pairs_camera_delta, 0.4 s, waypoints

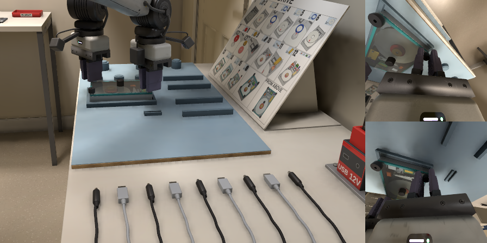R -77 -90 923, -3 92 40, 65 32 -69, 15. L -232 -119 978, -3 92 40, -72 -30 63, 15. Base. Camera 347, 3 -92 -40

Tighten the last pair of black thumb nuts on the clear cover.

R: position x=-1 y=+0 z=+0 rotation rx=-0.6 ry=+15.2 rz=+6.6 grip=-14 | L: position x=-1 y=+0 z=+1 rotation rx=-0.6 ry=+15.4 rz=+6.7 grip=-15 | base forward=+0 left=+0 turn_left=+0.0
